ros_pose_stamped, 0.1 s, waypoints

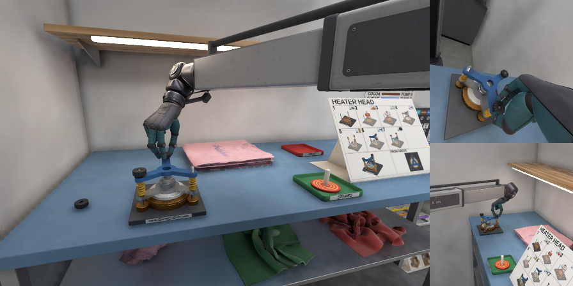R 609 454 116, 2 0 -100, -79 61 -1, 21, tips 15 30 122, 23 66 123, 6 65 122, -8 29 64, -17 31 56. Base. Camera 68 422 291, 95 -18 -26, -18 -98 2
pose: {position: {x: 0.6095, y: 0.4536, z: 0.1158}, orientation: {x: -0.443, y: 0.897, z: -0.002, w: 0.008}}
gripper: {position: 0.0208}
thumb: {thumb_x: 0.0153, thumb_y: 0.0297, thumb_z: 0.1215}
index: {index_x: 0.0233, index_y: 0.0656, index_z: 0.1226}
middle: {middle_x: 0.0057, middle_y: 0.0654, middle_z: 0.1222}
ring: {ring_x: -0.0075, ring_y: 0.0286, ring_z: 0.0637}
little: {little_x: -0.0170, little_y: 0.0312, little_z: 0.0564}
base: {forward: 0.0000, left: 0.0000, turn_left: 0.000}

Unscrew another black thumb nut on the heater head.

pose: {position: {x: 0.6089, y: 0.4545, z: 0.1163}, orientation: {x: -0.649, y: 0.761, z: 0.000, w: 0.014}}
gripper: {position: 0.0060}
thumb: {thumb_x: 0.0169, thumb_y: 0.0470, thumb_z: 0.1156}
index: {index_x: 0.0225, index_y: 0.0590, index_z: 0.1214}
middle: {middle_x: 0.0058, middle_y: 0.0579, middle_z: 0.1198}
ring: {ring_x: -0.0077, ring_y: 0.0286, ring_z: 0.0622}
little: {little_x: -0.0164, little_y: 0.0313, little_z: 0.0571}
base: {forward: 0.0001, left: -0.0003, turn_left: 0.000}
